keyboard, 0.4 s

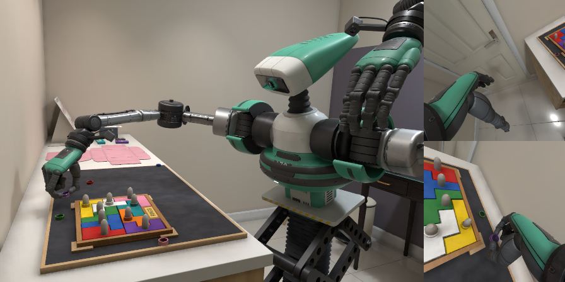R -392 306 827, 0 100 0, -42 0 -91, 7, tips 18 30 106, 18 62 108, 6 43 70, -10 40 63, -21 39 57. L 245 40 491, 0 100 0, 77 0 63, 96, tips 15 12 123, 21 -106 124, 4 -106 125, -13 -107 122, -28 -104 102. Base. Camera 348, 1 16 99, 100 -4 0

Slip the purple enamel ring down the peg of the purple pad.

R> d75 r23 s44 e11 x7 middle 0 0 -3 ring 0 0 -2 little 1 1 -3
